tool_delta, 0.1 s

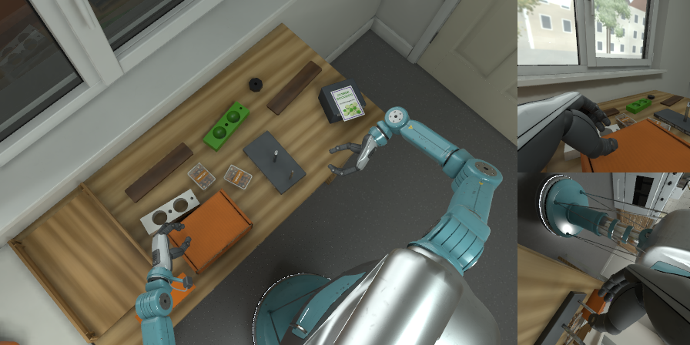R 285 1220 448, -90 42 10, -3 17 -99, 34, tips 15 22 124, 21 71 125, 4 71 125. L -163 1185 204, 48 70 52, 56 21 -80, 24, tips 15 -27 125, 21 -66 126, 4 -66 126. Base. Camera 1319, 4 95 31, 100 -4 0

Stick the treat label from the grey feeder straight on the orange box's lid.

R512481486502497482501t500500500i500500500m500500500 L500500500500500500501t500500500i500500500m500500500 B500500500
